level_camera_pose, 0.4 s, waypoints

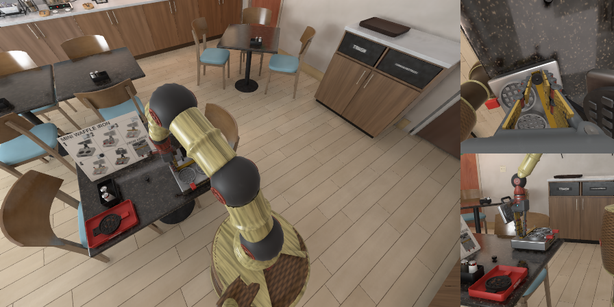R -324 865 526, -1 100 0, -31 -1 95, 25. Camera 1732, 0 81 59, 100 0 0
R419716382499600500469499595025

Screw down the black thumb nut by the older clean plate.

R419716381499600501528500596040
